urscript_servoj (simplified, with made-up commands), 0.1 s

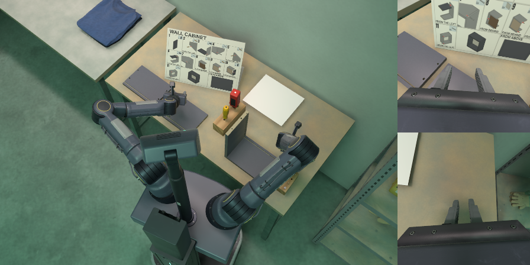R joints 17 48 6 105 59 -34 96, 562 -336 87, 52 -31 -79, -14 -95 28, 20. L joints 63 66 62 115 33 -57 90, 560 332 129, 74 20 -64, 26 -97 0, 50. Torso joints 573. Base. Camera -399 -308 1924, 39 22 -89, 42 -91 -4
right: servoj([0.3013, 0.8402, 0.0997, 1.8288, 1.0214, -0.5924, 1.6782])
right: rq_move(209)
left: servoj([1.1060, 1.1485, 1.0805, 2.0054, 0.5685, -0.9973, 1.5646])
left: rq_move(139)
set_torso([0.573])
set_base([0.000, 0.000, 0.0000])

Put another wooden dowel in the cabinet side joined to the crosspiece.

right: servoj([0.5037, 0.7920, 0.2256, 1.9595, 0.6779, -0.7441, 2.1399])
left: servoj([1.1057, 1.1476, 1.0810, 2.0059, 0.5696, -0.9981, 1.5646])
set_base([0.000, 0.000, 0.0004])
